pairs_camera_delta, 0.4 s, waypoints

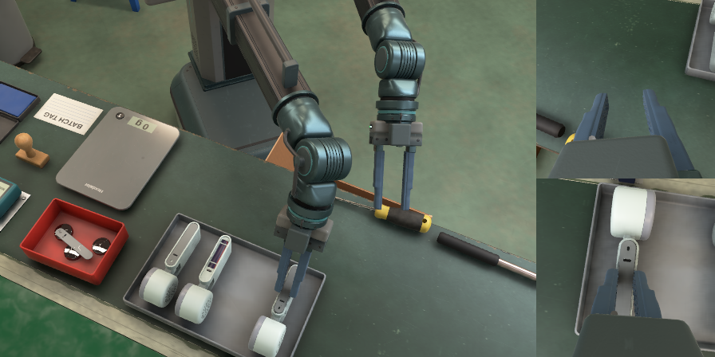R 32 178 886, -19 86 47, -93 -32 19, 15. L 211 41 916, -3 99 11, -100 -3 1, 35. Camera 1644, 2 -56 -83

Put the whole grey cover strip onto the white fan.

R: position x=-1 y=+4 z=+4 rotation rx=+2.8 ry=+1.1 rz=-0.8 grip=-15 | L: position x=+0 y=+0 z=+0 rotation rx=+0.1 ry=+0.0 rz=+0.0
